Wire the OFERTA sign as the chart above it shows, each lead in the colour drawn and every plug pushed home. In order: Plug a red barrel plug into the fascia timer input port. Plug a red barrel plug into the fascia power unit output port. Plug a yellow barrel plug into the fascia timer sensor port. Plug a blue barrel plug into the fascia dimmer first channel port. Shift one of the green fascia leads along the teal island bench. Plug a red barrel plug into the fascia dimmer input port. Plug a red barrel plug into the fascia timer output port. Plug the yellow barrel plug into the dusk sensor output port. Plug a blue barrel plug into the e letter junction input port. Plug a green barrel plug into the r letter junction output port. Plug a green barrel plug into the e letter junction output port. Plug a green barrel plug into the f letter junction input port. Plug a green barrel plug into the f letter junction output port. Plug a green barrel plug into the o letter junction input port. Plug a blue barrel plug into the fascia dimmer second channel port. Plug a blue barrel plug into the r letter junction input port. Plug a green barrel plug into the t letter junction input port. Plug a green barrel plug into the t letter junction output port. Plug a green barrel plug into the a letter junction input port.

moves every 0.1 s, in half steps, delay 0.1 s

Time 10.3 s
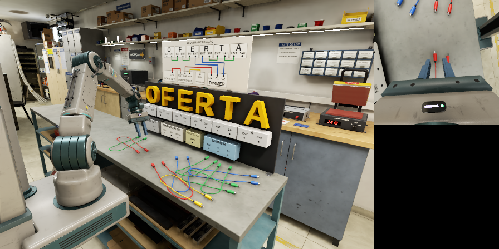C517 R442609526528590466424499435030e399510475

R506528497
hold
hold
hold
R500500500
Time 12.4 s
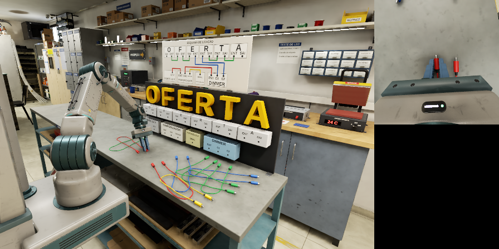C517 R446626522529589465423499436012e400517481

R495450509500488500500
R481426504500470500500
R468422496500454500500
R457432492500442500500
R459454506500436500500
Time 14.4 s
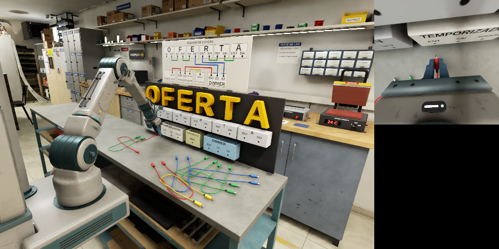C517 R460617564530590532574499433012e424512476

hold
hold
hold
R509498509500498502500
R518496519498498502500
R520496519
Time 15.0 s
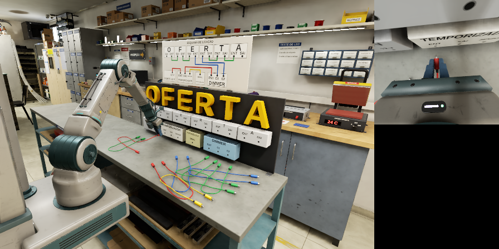C517 R461617566529590532575500434012e426514477

R514498514
R510498514
R512500514
R516502516
R518498519
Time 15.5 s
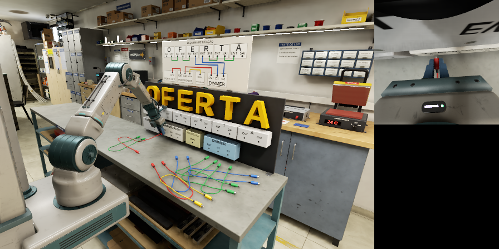C517 R464617569528591531575499434012e429517479

R516498516
R510498514
R500498502
R495498495
R493498493
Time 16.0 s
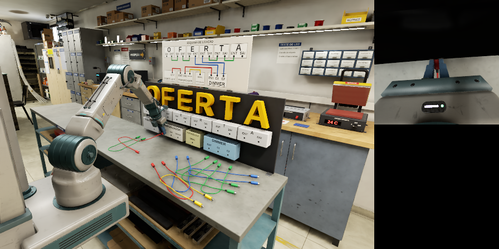C517 R465617570528591531575499434012e429517479

hold
hold
R500498500
R502498502498500502518
R498498500
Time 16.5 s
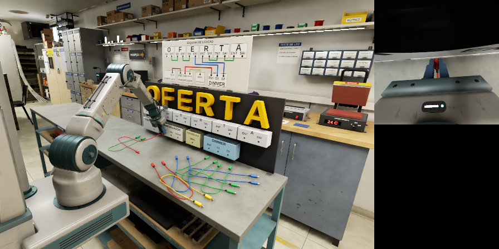C517 R465617570529591531575499434013e429517479

R495498495
R497500492
R499496494
R495482493
R490464486500504498500
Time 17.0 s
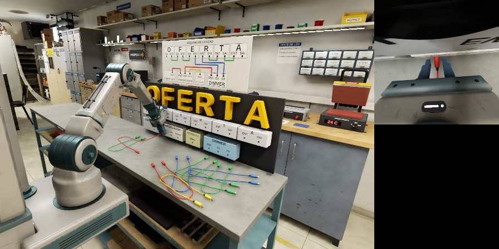C517 R464616569528591531575499434030e429516478

R483438477500518498500
R478424469500532500500
R468434455502548500500e447460471
R460458440500560500500
R455480431500566500500
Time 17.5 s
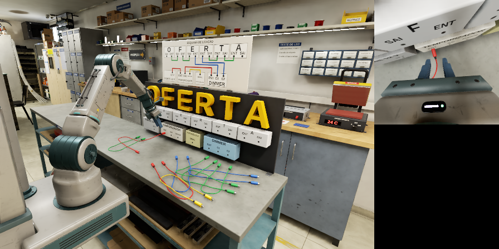C517 R458601560537590522551500414030e417506471

R453490431500566500500
R453496429498566500500
R451498429498566500500
R451502429498566500500
R449506427498566500500
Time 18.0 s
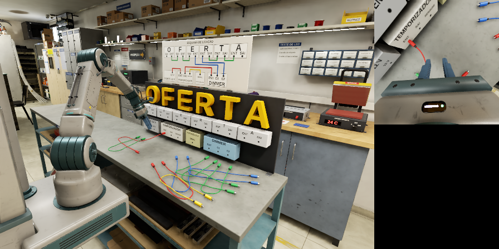C517 R446600542544590498497500400030e404503468

R451508429498566500500
R449514430500566500500
R451524431500566500500
R453536433498564500500
R467554447498552500500
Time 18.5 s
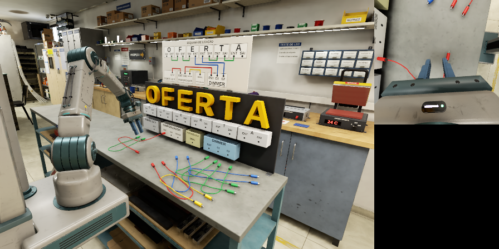C517 R433604525536590475443500418030e396503467

R481568461498536500500
R497564475500520500500
R504546486
R505524495
hold
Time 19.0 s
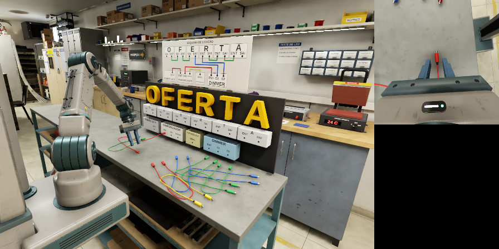C517 R431617519532589468430500429030e395508472

hold
hold
R505514497
R507528493498500502500
R509538491
R507534493
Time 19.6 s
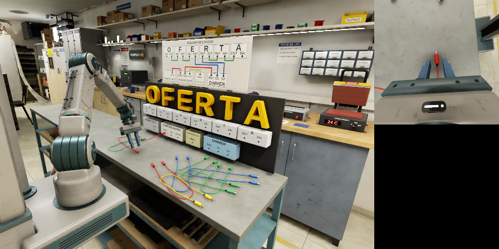C517 R432620518531589468430499429030e395509473

R505526493
R505518493502500500491
R505510497
R502504498
hold
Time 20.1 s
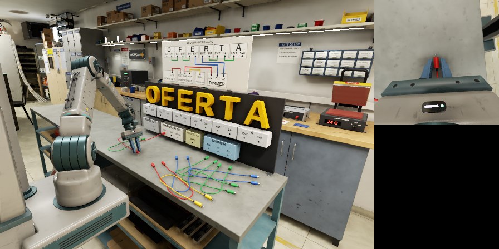C517 R434626516531590468430499429021e395511475

R500500500500500500479
hold
hold
hold
R500496502
R499480508
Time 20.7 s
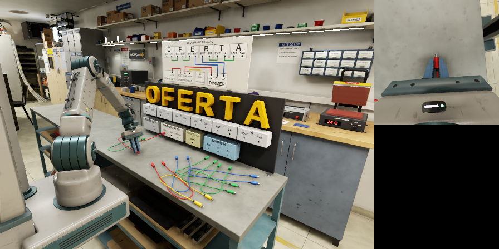C517 R434626516531590468430499429012e395511475

R495462520500498500500
R490444543500488500500
R482436570500474500500
R475438592500454500500
R474448599500440500500
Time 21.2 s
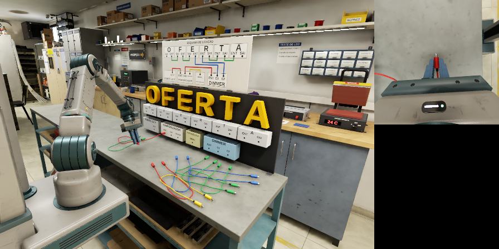C517 R430613530535590474443499418012e395510474

R474454603500434500500
R476454604500432500500
R483444599500430500500
R492432592502430500500
R505422583502432500500
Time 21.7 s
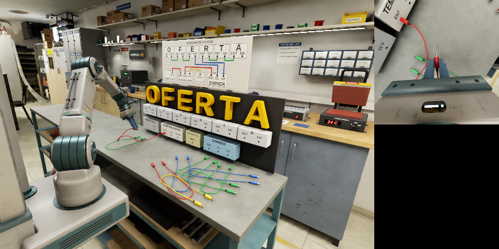C517 R425600555544590498499498400012e396511475

R516428579502432500500
R526478574502432500500
R533536569502430500500
R532584561500432500500
R529598552500438500500
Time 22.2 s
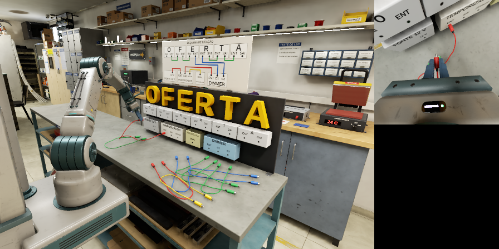C517 R431599573537590522555498417012e405513478

R528596546502452500500
R533584543502468502500
R531560539500484502500
R528536532
R516514518
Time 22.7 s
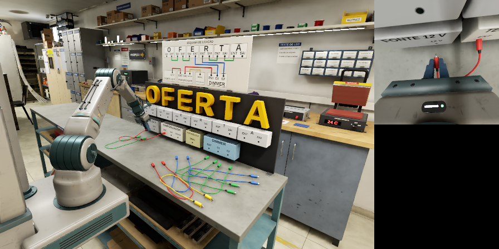C517 R439617584529591531574499433012e414524486

R505506505
hold
R500500498
hold
R504500501
R514498504500498500500
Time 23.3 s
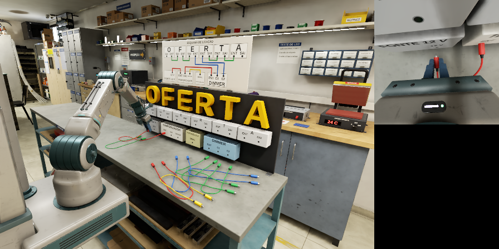C517 R440617584529591531574499433012e415525487

R517500508
R517500510
R510500514
R510498514
R514500514
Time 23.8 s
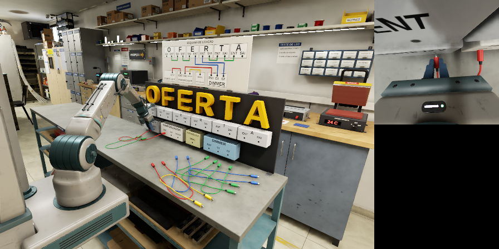C517 R443617587529591531575499434012e417528488

R517500521
R517500521
hold
R505500507
R498500500
